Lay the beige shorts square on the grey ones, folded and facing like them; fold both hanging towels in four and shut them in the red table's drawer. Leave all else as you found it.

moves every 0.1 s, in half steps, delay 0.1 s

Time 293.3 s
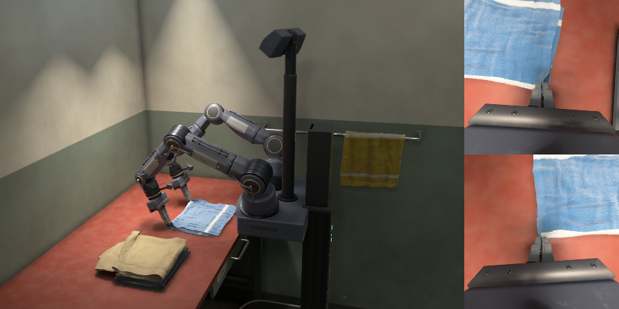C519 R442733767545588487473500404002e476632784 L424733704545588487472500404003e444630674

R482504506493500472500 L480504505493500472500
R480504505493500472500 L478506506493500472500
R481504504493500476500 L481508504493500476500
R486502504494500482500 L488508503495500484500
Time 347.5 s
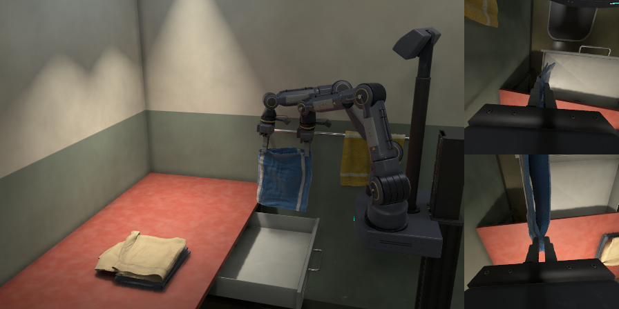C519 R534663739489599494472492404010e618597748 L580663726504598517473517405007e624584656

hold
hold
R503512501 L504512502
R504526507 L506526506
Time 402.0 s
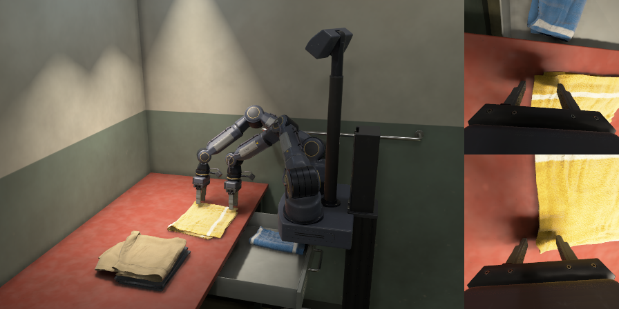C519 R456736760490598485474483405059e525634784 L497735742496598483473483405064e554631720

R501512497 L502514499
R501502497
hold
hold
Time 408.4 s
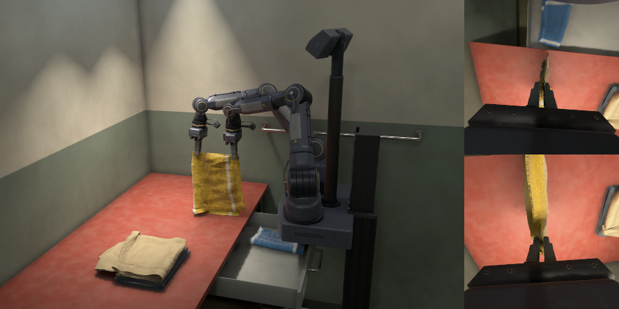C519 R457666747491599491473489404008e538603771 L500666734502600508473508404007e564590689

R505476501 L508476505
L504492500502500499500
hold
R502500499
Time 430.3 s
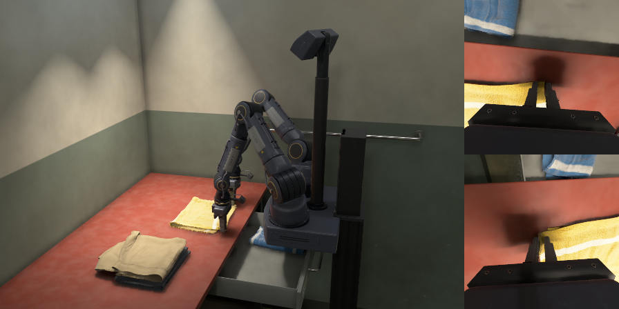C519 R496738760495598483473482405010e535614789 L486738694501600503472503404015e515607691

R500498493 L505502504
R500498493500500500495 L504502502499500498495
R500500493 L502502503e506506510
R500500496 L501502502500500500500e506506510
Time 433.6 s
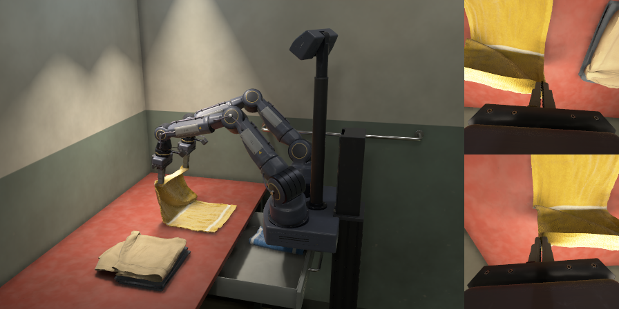C519 R438691768485599504472500404002e522611773 L416688708486599504473500404003e500613686

R543534486499500494500e508504514 L543540486499500494500
R565544480498500489500 L562550479497500490500
R571544479498500489500 L570550477497500490500e528490516
R571538479497500490500 L572544476498500492500
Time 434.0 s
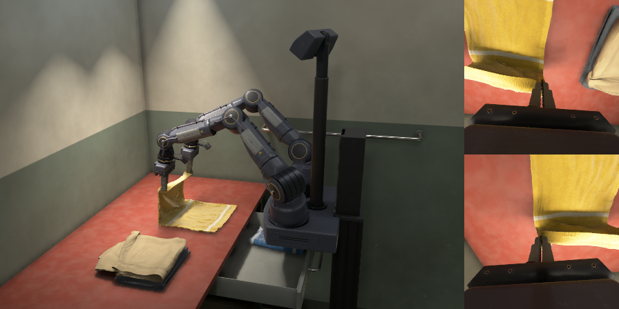C519 R447699765490599503472500404002e525610776 L426697705490600503472500404003e505611688

R571536479497500490500 L573540478498500492500
R572534480497500490500 L573538478497500490500
R573536478498500489500 L571540479497500490500
R571536479499500491500 L569540480498500492500
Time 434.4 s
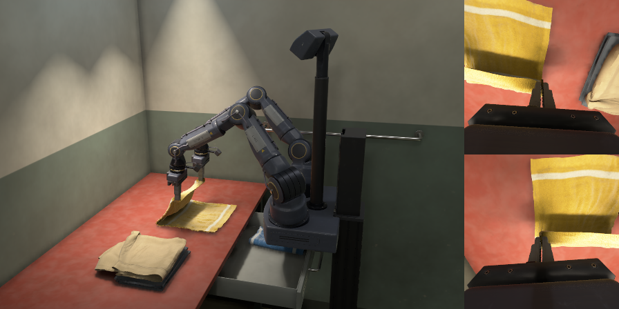C519 R462707761497600501472500404002e529607777 L441706701497600501472500404003e511607689

R567538479 L565542480499500494500e520496509
R566542482499500498500 L565546480
R564544483 L563550481
R558542484 L557546482
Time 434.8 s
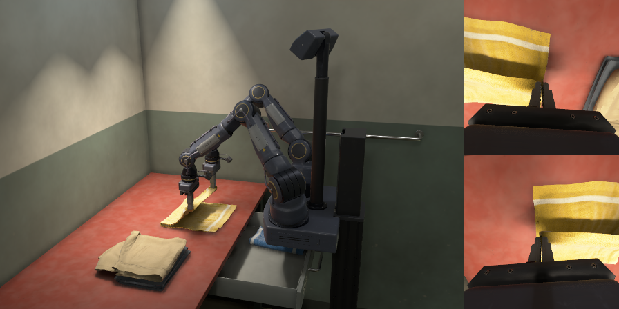C519 R476716757500600500472500404002e531605777 L454716697500600500472500404003e515606691

R549536485e498506504 L547540486
R538528489 L533530489
R520514495 L518516494
hold
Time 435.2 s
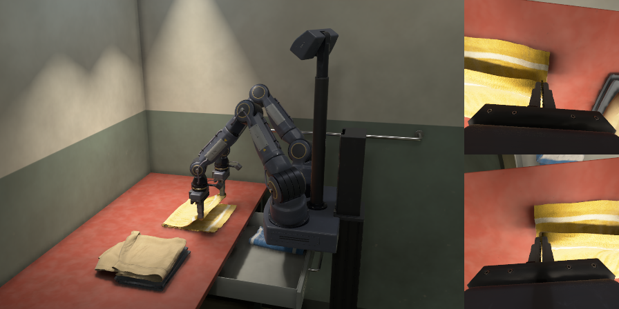C519 R485724755500600500472500404002e531606778 L463724694500600500472500404003e515606691

R501498497
hold
hold
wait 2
R510504497 L511504496
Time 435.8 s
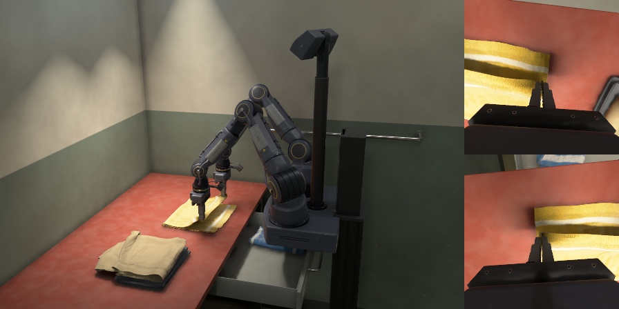C519 R485724755500600500472500404002e531606778 L463724694500600500472500404003e515606691

R519512493 L523514491
R531524489 L533524489
R538532489 L539532488
R539536488 L541536487
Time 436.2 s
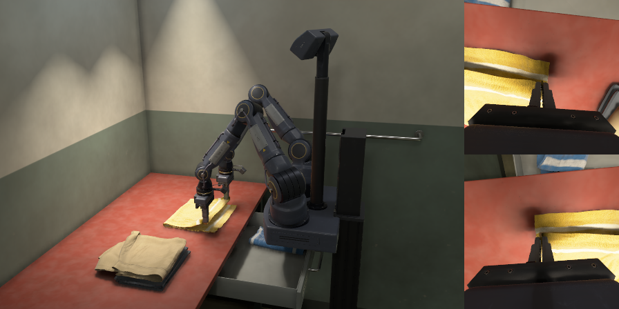C519 R491729753500600500472500404002e529606777 L469729693500600500472500404003e515606691

R538536489 L538536486e495512508
R532532490 L532532488e493512509
R521524492 L523524491e491510505
R510512497 L513514495e494506501
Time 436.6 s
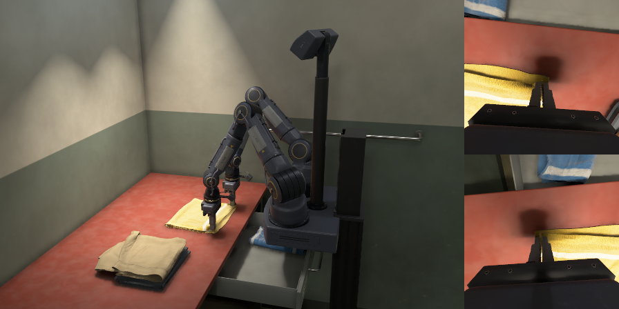C519 R497736751500600500473500404002e526608775 L476735691500600500472500404003e514608692

Le497504499
R502498499 L502498499
hold
hold
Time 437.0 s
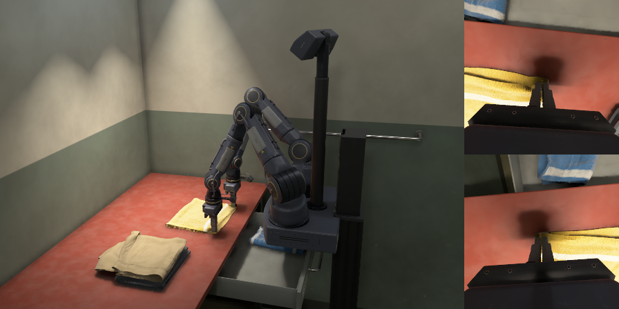C519 R497736751500600500472500404002e525608775 L476736691500600500473500404003e514608692

hold
L500500500
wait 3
R503498505500500500512 L500498493500500500511
R506496510500500500528 L499498487500500500527
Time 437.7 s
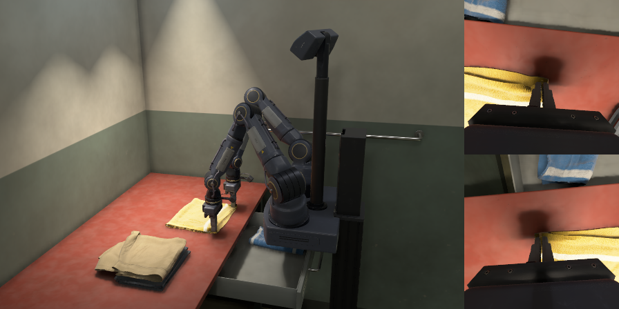C519 R497736752500600500473500404002e526608775 L476736691500600500472500404003e514609692

R506496515 L496496481
R506494515502500499537 L495494480500500500532
R504490511 L497492483
R503486510500500500530 L499488487500500500507
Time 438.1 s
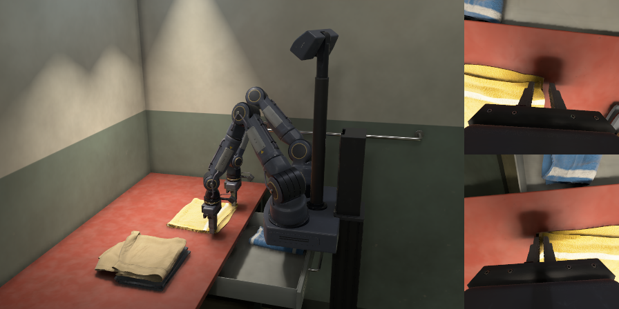C519 R498735755500600500473500404021e528607777 L475735687501600500472500404040e512607690

R504474507 L499472491
R504462502 L500462496
R502470499 L502472496
R502488499
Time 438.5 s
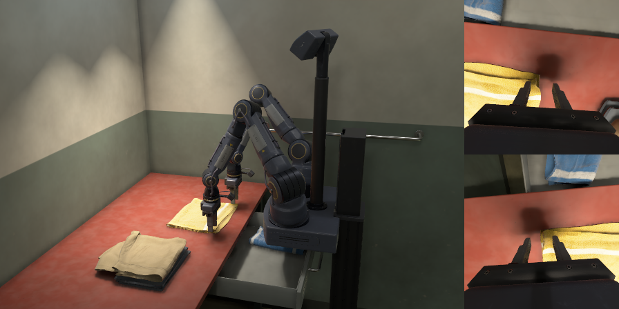C519 R498730756500600500473500404044e534604778 L475730686500600500472500404044e515603688

hold
hold
R485482502 L500488500503500501500
R468462505501500502503 L500478500504500500503
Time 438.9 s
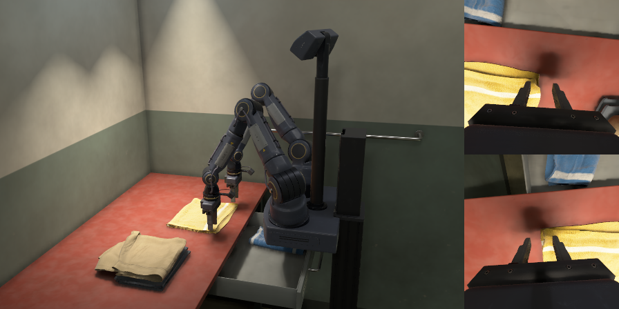C519 R498729756500600500473500404044e534604778 L475729686501600500472500404044e515603687

R449444507 L500468500506500499500
R433438505502500503504 L500462500508500498504
R425452498 L500466500508500498500
R419468490504500502500 L500476500506500499500
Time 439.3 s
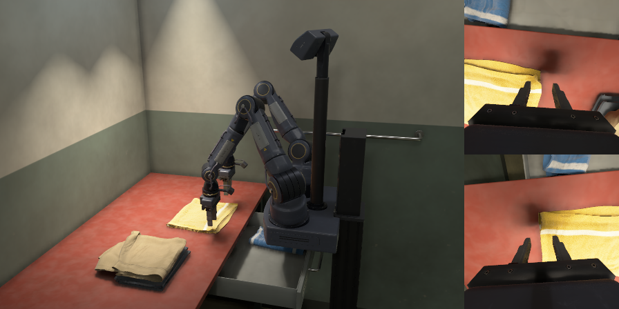C519 R486718758499600501473500404048e536602777 L474722686502600505472505404047e517598682

R413482480e451526488 L499482498506500499500
R411486467504500502500e442530481 L497484499
R408490455505500504500e438532470 L499488498504500500500
R410490447507500503500 L499490498504500500500
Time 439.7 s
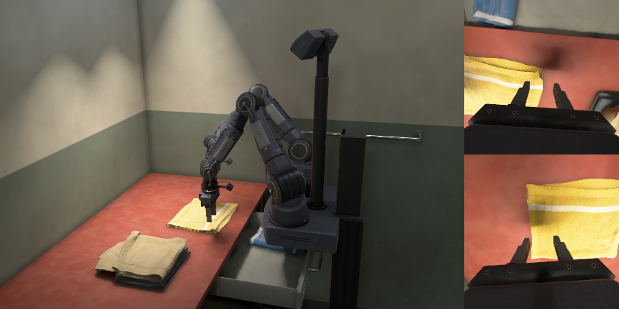C519 R467714753498600503472502404048e524608773 L474719687502600509473509404048e517595679

R412492438505500501500 L501490497503500498500
R415492436504500502500 L499490498503500498503
R421494433505500504500 L499492498504500500500
R428496431505500504503 L499492498504500500500
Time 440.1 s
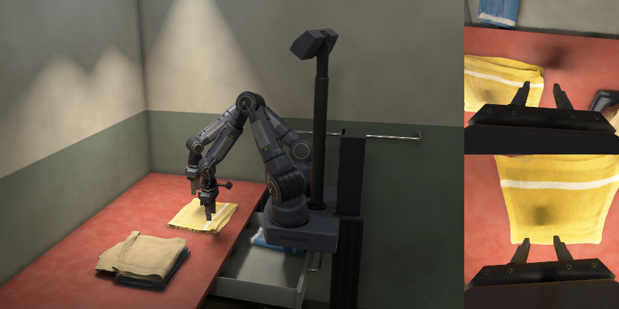C519 R448713740497600506472505404048e511615761 L473717686503599512473512405048e516594676

R442498430505500501500 L501494497
R451500429507500500500 L499494498502500499500
R455502424509500499500 L499494498503500498500
R460504417509500499500e461552423 L500494500504500500500
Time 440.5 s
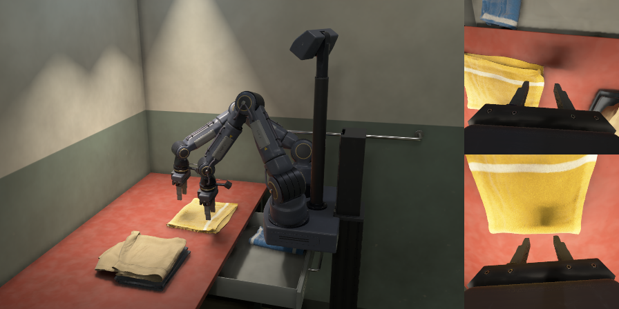C519 R436713725496599511472510404051e502623746 L473716686504599514473514405051e515593674

R465506407509502499500 L500496500
R471508408506502499500 L500496500502500499500
R479506422506500499500 L500496500502500499500
R488506442
